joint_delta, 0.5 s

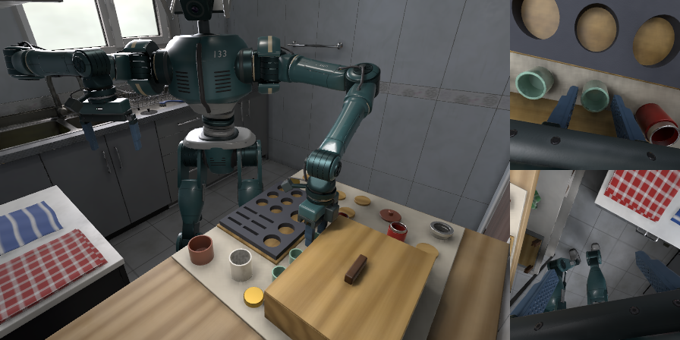R joints 104 55 -94 124 -79 92 -111, 368 -200 245, 0 0 -100, -1 -100 0, 110. L joints 87 53 -113 86 -90 65 -96, 487 331 37, 0 0 -100, -77 64 0, 48. Torso joints 418. Base. Camera 1031 210 534, -87 -5 -48, -4 100 -3

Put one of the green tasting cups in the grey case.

L500501500503497497503485 B500500500
